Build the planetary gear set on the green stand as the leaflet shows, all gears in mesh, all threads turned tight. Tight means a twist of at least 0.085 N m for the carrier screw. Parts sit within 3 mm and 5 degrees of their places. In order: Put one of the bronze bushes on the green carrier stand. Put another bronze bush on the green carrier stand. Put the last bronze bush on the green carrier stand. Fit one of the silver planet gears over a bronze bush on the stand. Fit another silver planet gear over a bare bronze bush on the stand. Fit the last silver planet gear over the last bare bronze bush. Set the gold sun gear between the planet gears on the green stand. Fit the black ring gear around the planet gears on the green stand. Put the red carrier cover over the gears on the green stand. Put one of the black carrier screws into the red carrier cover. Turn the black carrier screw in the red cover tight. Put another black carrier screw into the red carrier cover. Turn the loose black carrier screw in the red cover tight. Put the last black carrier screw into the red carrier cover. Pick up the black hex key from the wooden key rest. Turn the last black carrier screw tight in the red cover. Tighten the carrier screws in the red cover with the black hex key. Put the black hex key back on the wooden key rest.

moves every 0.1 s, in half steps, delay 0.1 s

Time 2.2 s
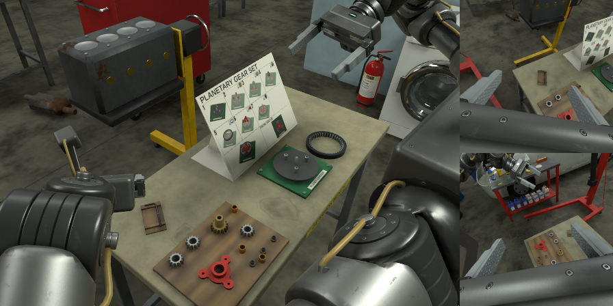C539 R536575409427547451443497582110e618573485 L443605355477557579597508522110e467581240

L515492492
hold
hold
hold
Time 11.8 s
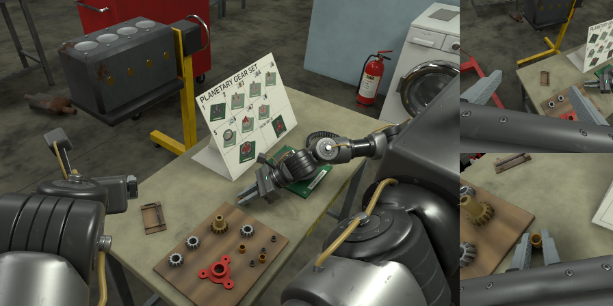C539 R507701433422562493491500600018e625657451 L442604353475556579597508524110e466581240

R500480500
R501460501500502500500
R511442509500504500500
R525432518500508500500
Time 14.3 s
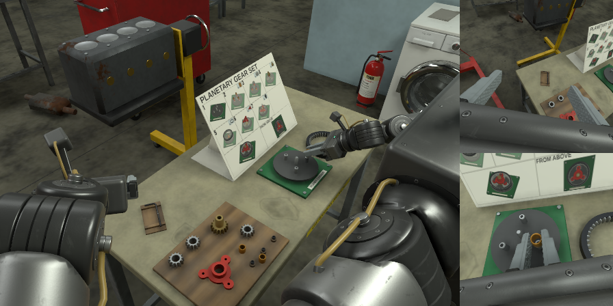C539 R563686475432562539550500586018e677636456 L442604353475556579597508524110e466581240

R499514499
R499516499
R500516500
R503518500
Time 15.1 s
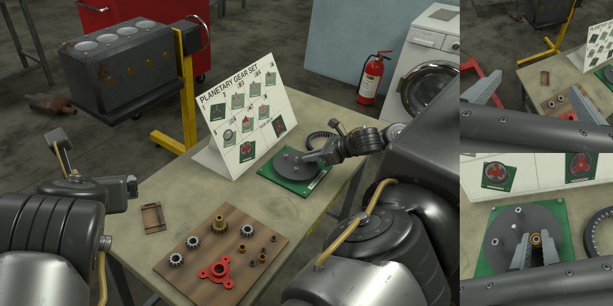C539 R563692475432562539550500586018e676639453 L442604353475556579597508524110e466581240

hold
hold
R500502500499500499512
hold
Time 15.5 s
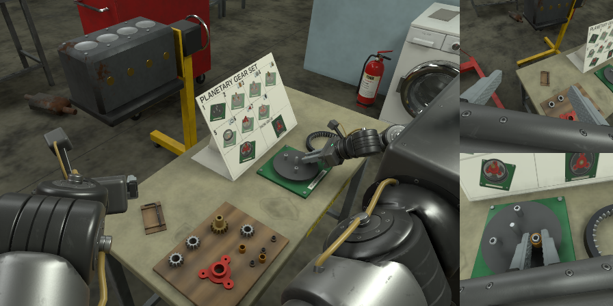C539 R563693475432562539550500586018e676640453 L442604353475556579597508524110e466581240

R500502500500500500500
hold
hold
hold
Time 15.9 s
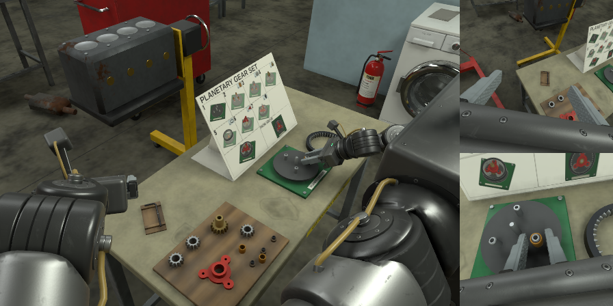C539 R563694475432562539550500586030e676640453 L442604353475556579597508524110e466581240

R507484496
R515466489500500500505
R513456472
R501454453500496500500
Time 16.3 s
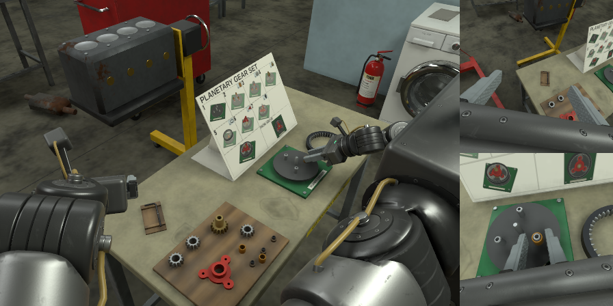C539 R565689473432562539550500586030e677638454 L442604354475556579597508524110e466581240

R479470432500490500500
R459486416500486500500
R447498411500482500500
R444504411500480500500
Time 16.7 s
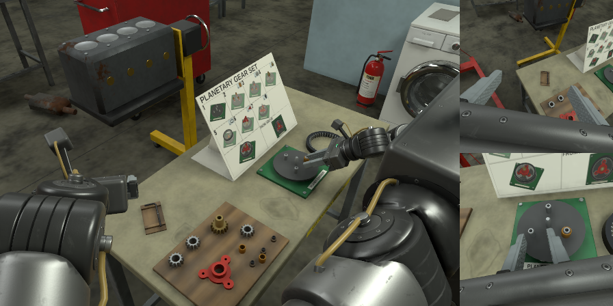C539 R559683458429562534543500590035e676641451 L442604353475556579597508524110e466581240

R445506409500480500500
R445506409500480500500
R445504409500480500500
R445504409499480499500
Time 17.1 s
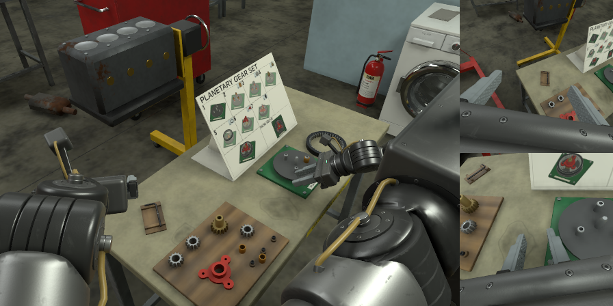C539 R548685438425562523530500596035e666654442 L442604353475556579597508524110e466581240

R445506409499480499500
R445506409500478500500
R447506411500480500500
R447504411500480500500
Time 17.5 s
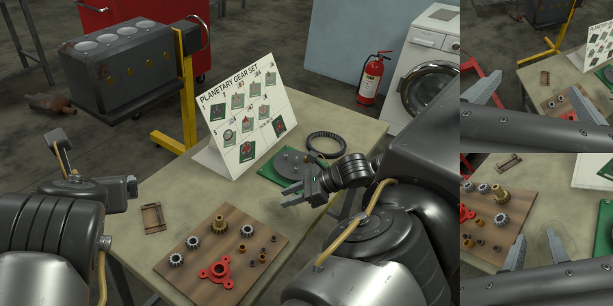C539 R536686419423563512514500599035e654665432 L442604353475556579597508524110e466581240

R447506411500480500500
R448506412500480500500
R452504417499484499500
R457502426497488500500e445514469
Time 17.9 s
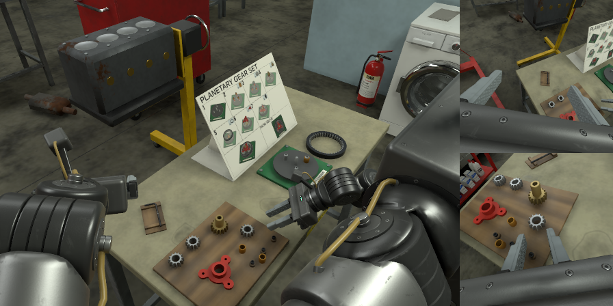C539 R524687400422563501500499600035e641671422 L442604353475556579597508524110e466581240

R465502440499494501500e453506486
R475504458e460502498
R488502478e476500500
R497500494
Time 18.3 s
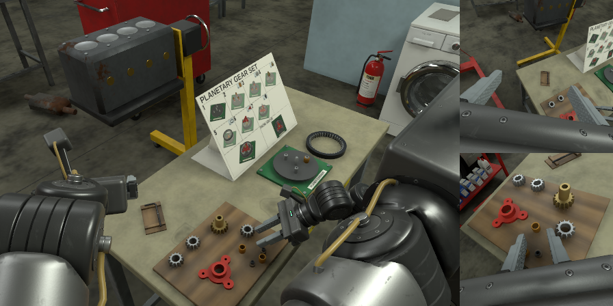C539 R517688388422563497496500600035e630673417 L442604353475556579597508524110e466581240

hold
R500500500
R497502500
R487512501e485496516
R476522500e471490531
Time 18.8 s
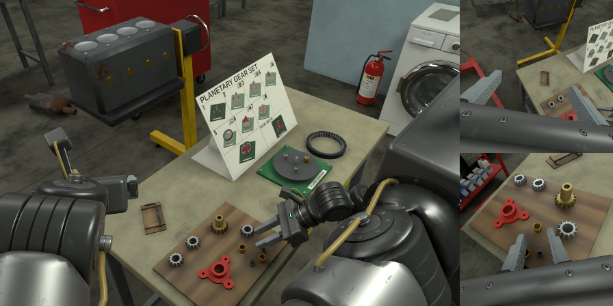C539 R517688388422563497496500600035e629673417 L442604353475556579597508524110e466581240

R469528501e464488532
R467532500e462488529
R472528499e463488528
R475524499e466488525
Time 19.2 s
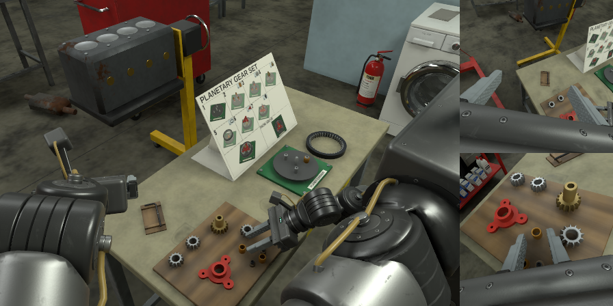C539 R511694388422563497497500600035e622671424 L442604354475556579597508524110e466581240

R482518500e477492513
R489514499
R494506500
hold
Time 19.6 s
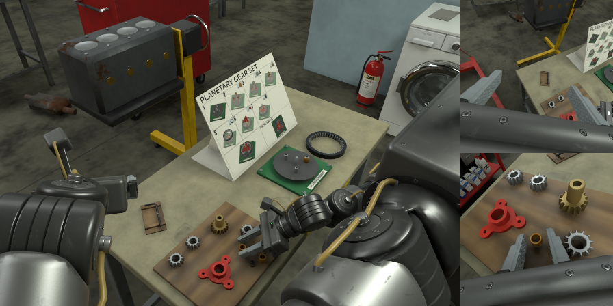C539 R506698388422563497497500600035e617669427 L442604353475556579597508524110e466581240

R500500500
hold
R500500500500500500465
hold
hold
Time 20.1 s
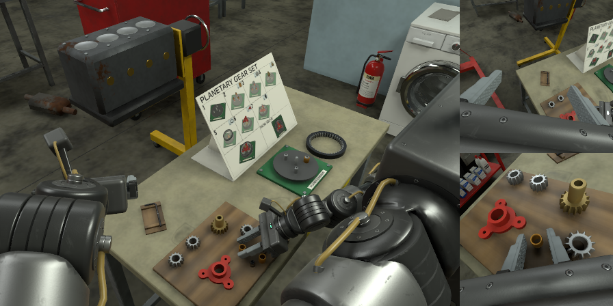C539 R506698388422563497496500600033e617669427 L442604353475556579597508524110e466581240

hold
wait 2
R503498500
R503482500
R503464503
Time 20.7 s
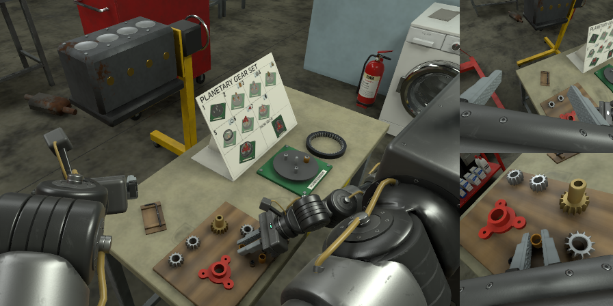C539 R506698388422563497496500600018e617669427 L442604353475556579597508524110e466581240

R509450522
R519448545500504500500
R530460572500512500500
R539478591500520500500e548490535
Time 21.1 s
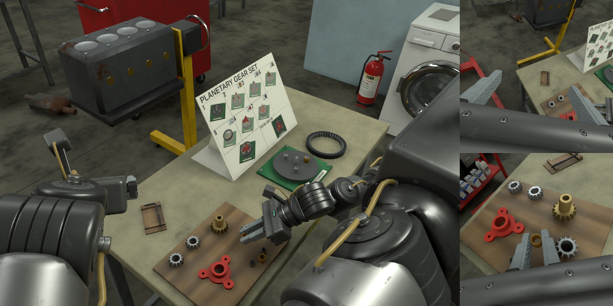C539 R508689392422563498498500600018e618668431 L442604353476556579597508524110e466581240

R543488599500522500500e556488533
R544492600500524500500
R543492601500524500500
R543494601500524500500
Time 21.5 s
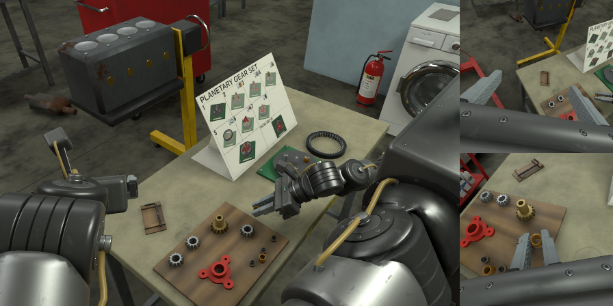C539 R517685413423563510513500599018e629665439 L442604353475556579597508524110e466581240

R544494603500524500500
R546492602500524500500
R544492600501524499500
R544494600501524499500
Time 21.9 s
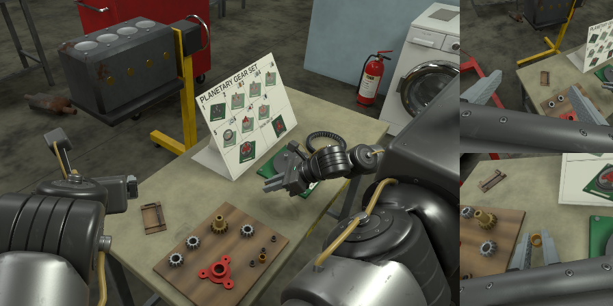C539 R527684435426563523531501595018e640659447 L442604354476556579597508524110e466581240

R544492600500524500500
R546492602500524500500
R544494600500524500500
R544496597500524500500
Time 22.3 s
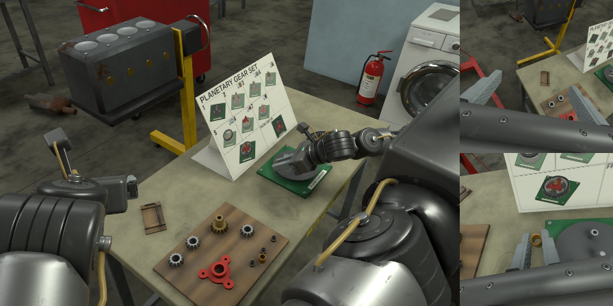C539 R536682456432563536547500588018e649651455 L442604353475556579597508524110e466581240

R539500586501518499500
R532506568501510499500
R522516545
R512524522500502500500
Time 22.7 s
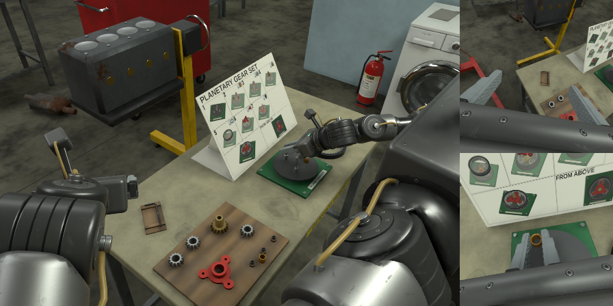C539 R544682473437563545558500582018e656644460 L442604353475556579597508524110e466581240

R504518507
hold
R499500499
hold
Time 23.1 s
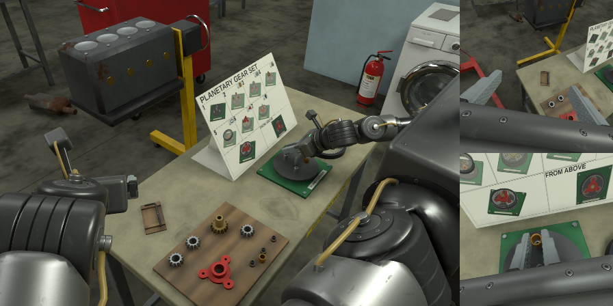C539 R546686478438563546559500581018e658644460 L442604353475556579597508524110e466581240

hold
R499502499
R499504499
R499504499
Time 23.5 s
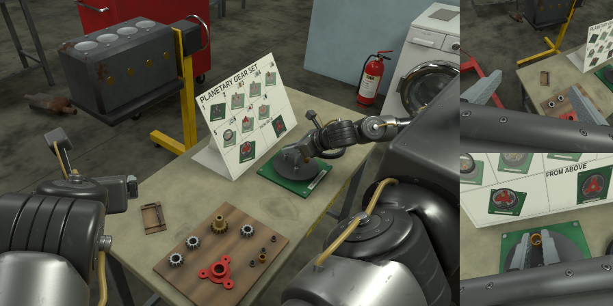C539 R546686478438563546559500581018e657644460 L442604354475556579597508524110e466581240

R500506500
R500510500
R500514500
R500516500
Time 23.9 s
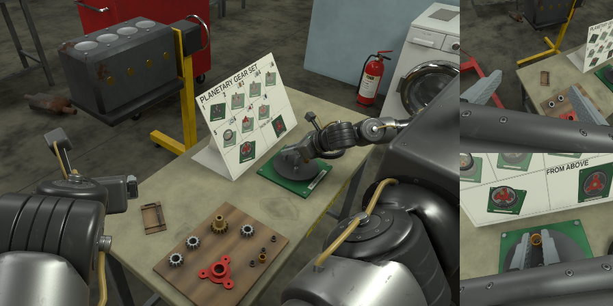C539 R546687477437563546559500581018e657645459 L442604353475556579597508524110e466581240

R500518500
R500518500
R501516499
R501514499
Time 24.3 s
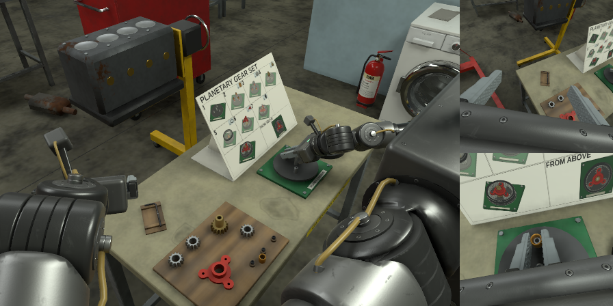C539 R546691478438563546559500581018e657646458 L442604353475556579597508524110e466581240

R500510500
hold
hold
R500502500500500500511
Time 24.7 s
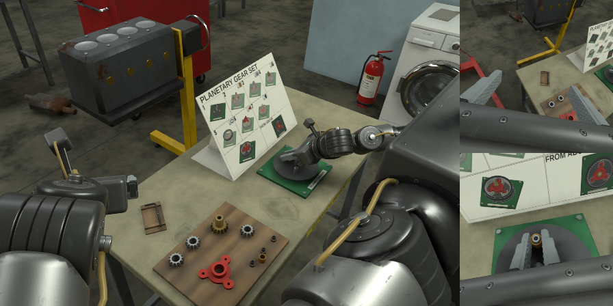C539 R546693478437563546559500581018e657647457 L442604353475556579597508524110e466581240

hold
hold
R500498500
hold
hold
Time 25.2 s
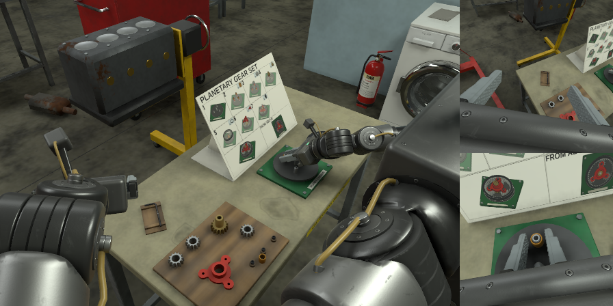C539 R546693477437563546559500581029e657647457 L442604353475556579597508524110e466581240

hold
R507482496
R512462489500500500506
R514446474499496499500
R512438460499488499500
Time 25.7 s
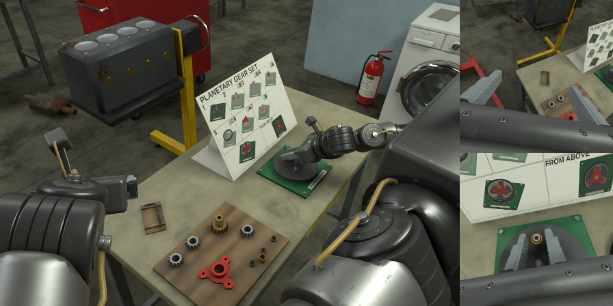C539 R547689476438563546559500581029e658645458 L442604354475556579597508524110e466581240

R500450441500478500500
R488470424500468497500
R480486418500464497500
R476496417500462497500
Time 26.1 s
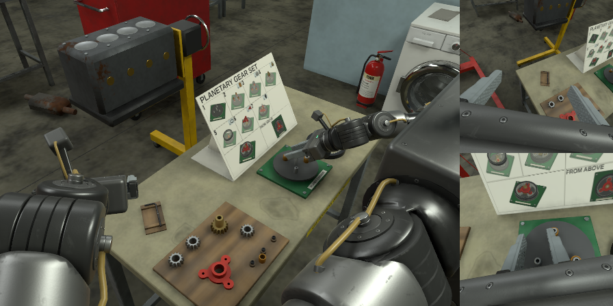C539 R547679464432564536546499589035e660640462 L442604353475556579597508524110e466581240

R476502414499462496500
R476502414499462496500
R478500415499462499500
R478502415499462499500
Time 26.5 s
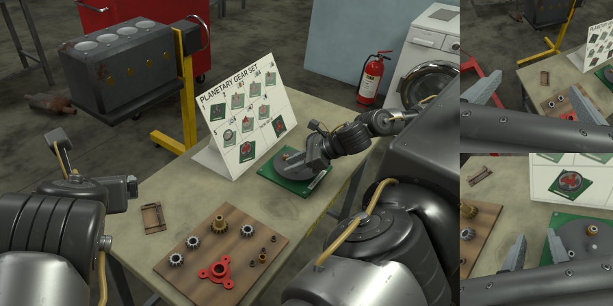C539 R543679448427566519523498597035e654641464 L442604353475556579597508524110e466581240

R478504415500462497500
R479506417500462497500
R479510417499462496500
R480512415499462496500
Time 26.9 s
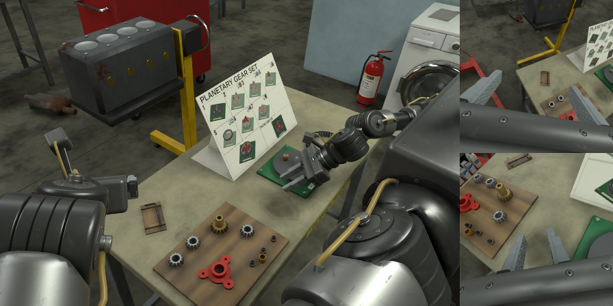C539 R538680428426567495492498600035e645643464 L442604353475556579597508524110e466581240

R482512417500464497500
R482514417499464499500
R482514417497462497500
R483514418499462496500
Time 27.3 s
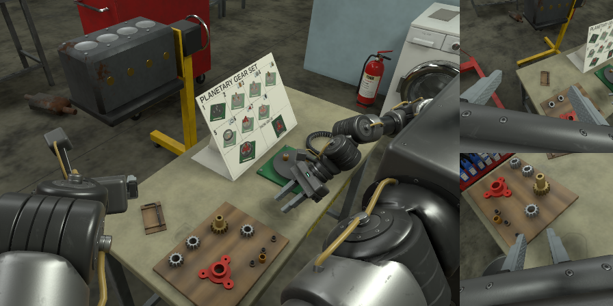C539 R533682410431568475465499594035e633646463 L442604353475556579597508524110e466581240

R483514418500466497500
R480514421500474497500
R482512433501484499500
R487508447500494500500
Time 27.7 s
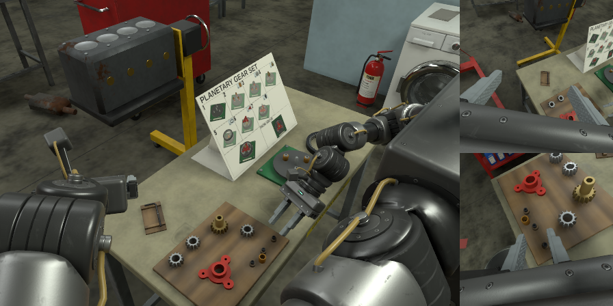C539 R529686392441570459443500582035e619649459 L442604354475556579597508524110e466581240

R495506470
hold
hold
hold
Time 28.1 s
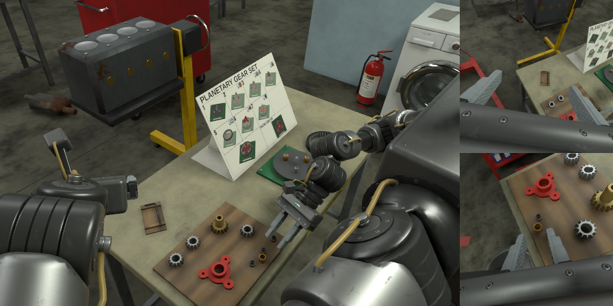C539 R528687385442570458441500581035e614652455 L442604353475556579597508524110e466581240

R490512495
R481524488
R475532482
R475536482
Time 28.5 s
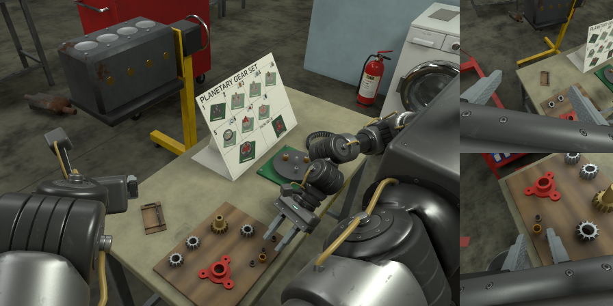C539 R526689384442570458441500581035e614654453 L442604354475556579597508524110e466581240

R478532485
R484528488500500500500
R486520491
R489514494
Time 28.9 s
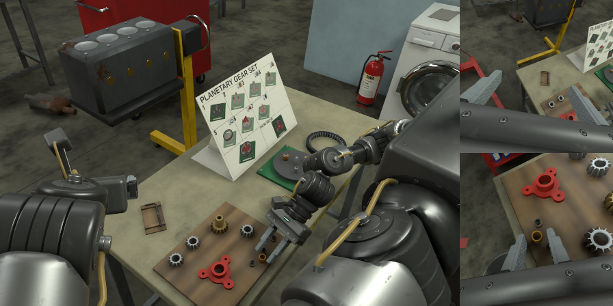C539 R521696380442570458441500581035e612657448 L442604353475556579597508524110e466581240

hold
hold
hold
R500500500500500500465
hold
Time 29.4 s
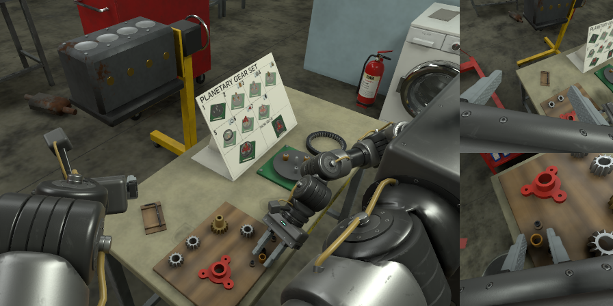C539 R520698379442570458441500581035e611658447 L442604353475556579597508524110e466581240

hold
hold
hold
hold
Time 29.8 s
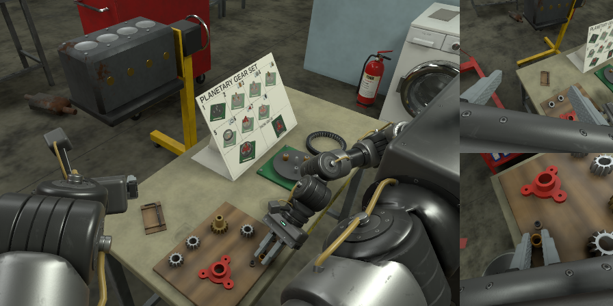C539 R519698379442570458441500581018e611658446 L442604353475556579597508524110e466581240

R500488500
R500470500
R505456512500502500500
R514448533500506500500
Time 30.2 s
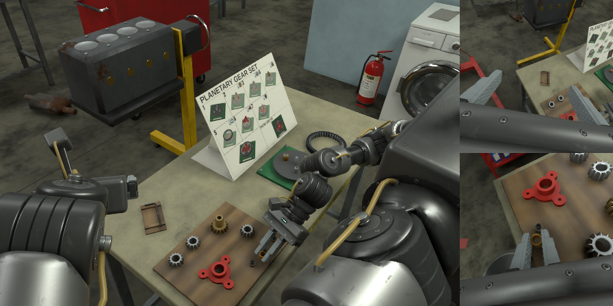C539 R519694379442570458441500581018e610657447 L442604353475556579597508524110e466581240

R525454561500514500500
R535470584500524500500
R539484600500534500500
R540490601500536500500
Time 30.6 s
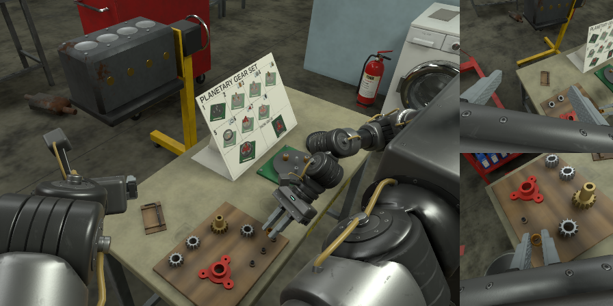C539 R525686394437570466453500588018e616652456 L442604353476556579597508524110e466581240

R540492604500538500500
R540492604500538500500
R541494603500536500500
R543492601500536500500
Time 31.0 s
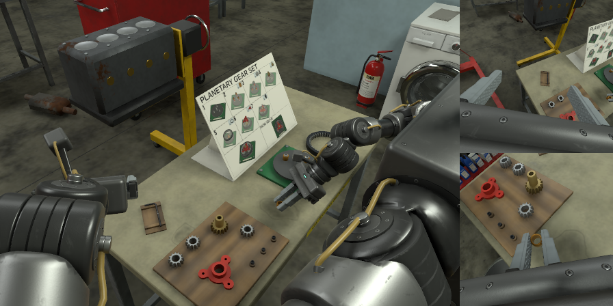C539 R534684416430570485479500598018e634647462 L442604353476556579597508524110e466581240

R543492604501538501500
R543492604501538501500
R543494604500536500500
R543492604500536500500
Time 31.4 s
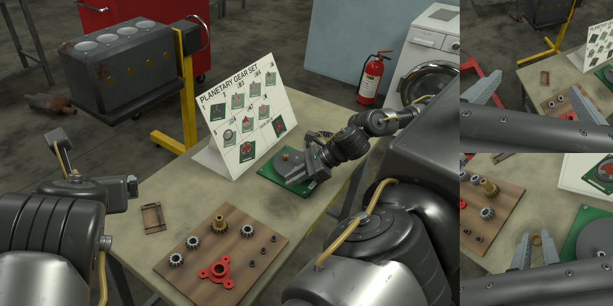C539 R543682439428570504506500600018e650641465 L442604353475556579597508524110e466581240

R539496594501532499500
R535502581501524499500
R527512559500514500500
R514524533
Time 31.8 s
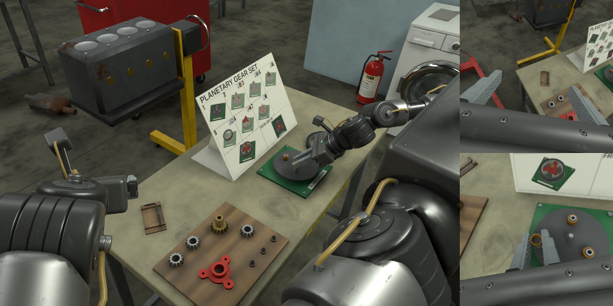C539 R551682458431570519527500596018e661634467 L442604354475556579597508524110e466581240

R505522514
R501512504
hold
R500500497
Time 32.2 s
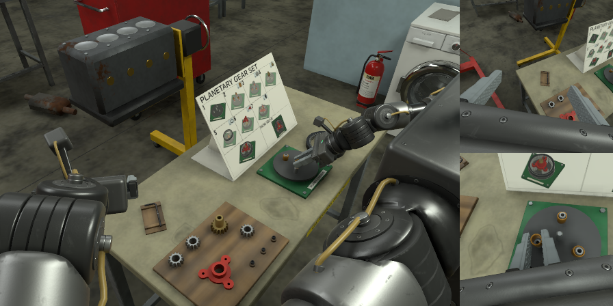C539 R552686461431570519528500596018e664634465 L442604354475556579597508524110e466581240

hold
hold
R499504499
R499506499
R499506499
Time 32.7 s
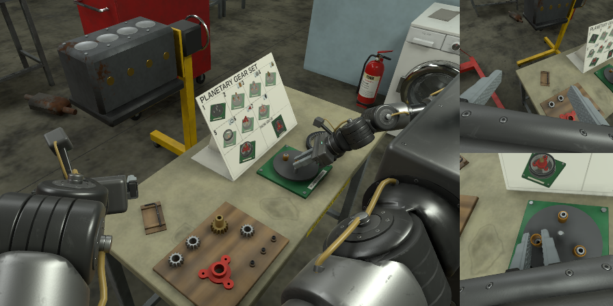C539 R552686461431570519527500596018e664634465 L442604353475556579597508524110e466581240

R499508499
R500512500
R501516501
R500516500
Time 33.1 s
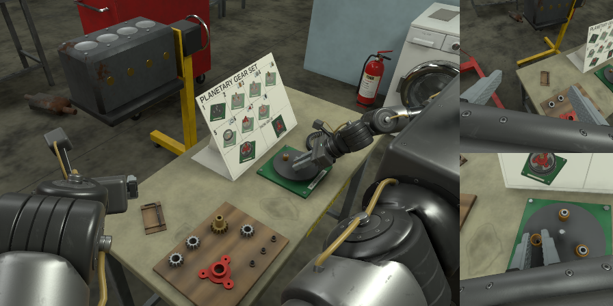C539 R552689461431570520528500596018e664635464 L442604353475556579597508524110e466581240

R501518499
R501518499
R501516499
R501512499
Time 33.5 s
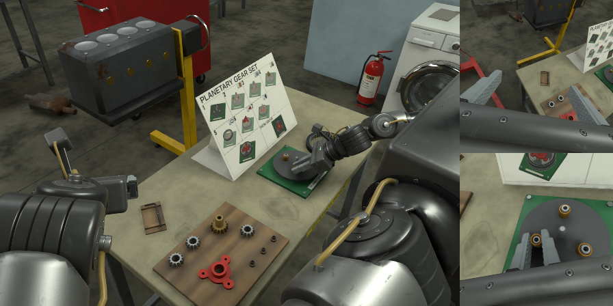C539 R552692461431570520528500596018e664637462 L442604354475556579597508524110e466581240

hold
R501502499
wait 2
R501502499499500499511
hold
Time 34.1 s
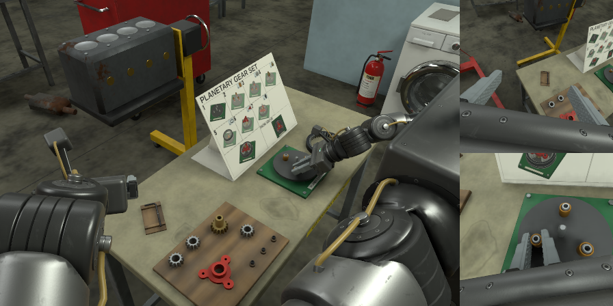C539 R552693461431570520528500596018e664638462 L442604353475556579597508524110e466581240

R500502500500500500500
hold
hold
hold
R509482498
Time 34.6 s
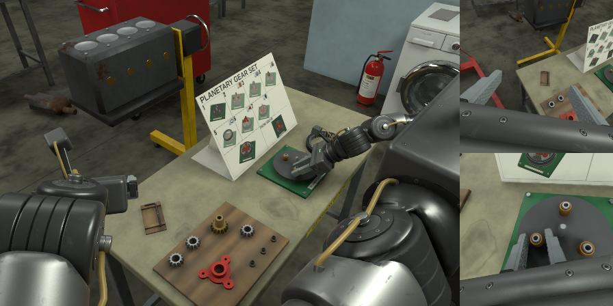C539 R552694461431570519528500596029e664638462 L442604353475556579597508524110e466581240

R515464492500500500527
R510454478500496500500
R498452459500492503500
R475466436500486503500
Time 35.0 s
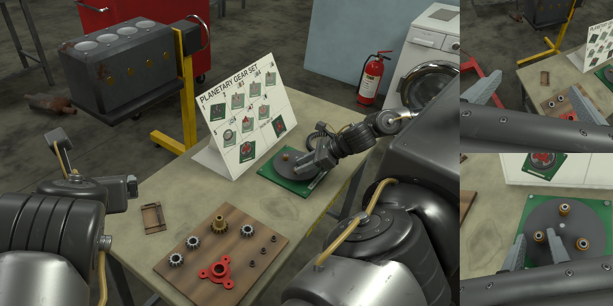C539 R554688458431570519526500596043e666635464 L442604354475556579597508524110e466581240

R455486417500480503500
R444500411501478504500
R442506409501478504500e443552479
R442506409500478506500
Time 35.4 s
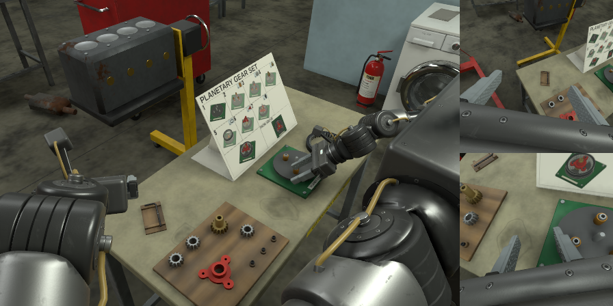C539 R546683442428568510514500599056e658641462 L442604353475556579597508524110e466581240

R442506412500478506500
R444506411500478506500
R442504412501478504500
R448506418500480503500
